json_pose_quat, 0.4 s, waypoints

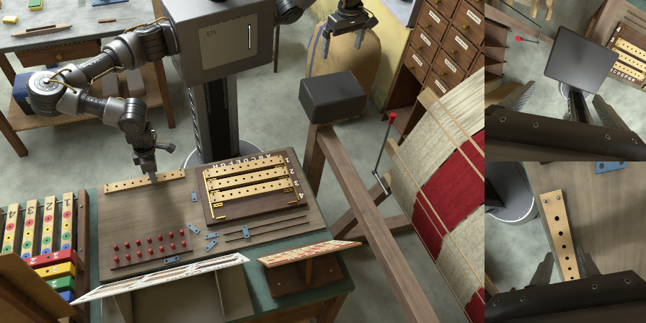R 348 -395 54, 0 0 -100, 98 -18 0, 46. L 409 263 395, 0 0 -100, -2 -100 0, 110. Base. Camera 1230 -436 1129, -58 25 -78, 42 91 -2
{"right": {"position": [0.348, -0.395, 0.054], "rotation": [0.000, -0.767, -0.641, -0.001], "gripper": 0.046}, "left": {"position": [0.409, 0.263, 0.395], "rotation": [0.000, 1.000, -0.008, 0.000], "gripper": 0.110}, "base": [0.000, 0.000, 0.000]}

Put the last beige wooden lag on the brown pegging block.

{"right": {"position": [0.342, -0.429, 0.035], "rotation": [0.000, -0.770, -0.638, -0.001]}, "left": {"position": [0.409, 0.264, 0.395]}}
